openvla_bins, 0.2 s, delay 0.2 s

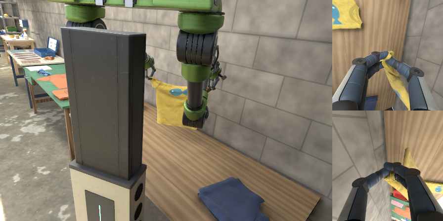R 294 -145 1340, 8 69 72, -70 55 -45, 0, tips 0 -4 141, 12 0 143, -12 8 145. L -110 -229 1470, 8 70 71, 73 -53 43, 0, tips 0 5 142, 12 -5 144, -12 -5 144. Base. Camera 850, 7 -92 -39

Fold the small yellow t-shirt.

128 128 128 128 128 128 0 128 128 128 128 128 128 128 128 128 128 128 128 128 128 128 0 128 128 128 128 128 128 128 128 128 128 128 128
